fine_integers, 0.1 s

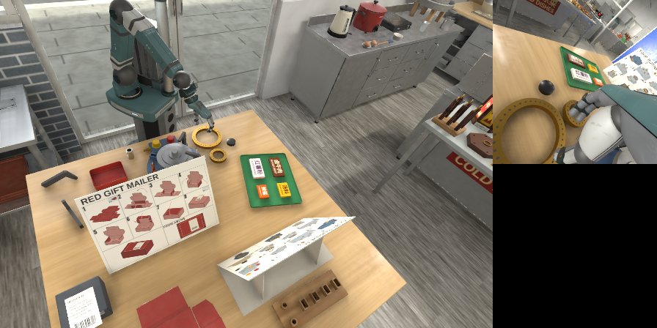R 128 499 105, 3 -1 -100, 13 99 -1, 55, tips 15 12 125, 24 82 125, 7 82 125. Base. Camera 980 984 1007, -63 -17 -76, -41 90 13
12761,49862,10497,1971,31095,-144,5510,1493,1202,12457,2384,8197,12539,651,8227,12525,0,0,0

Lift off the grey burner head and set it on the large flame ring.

15539,49695,14682,2920,31023,-159,4551,1493,1602,12457,2384,7997,12539,651,8027,12525,1,1,1
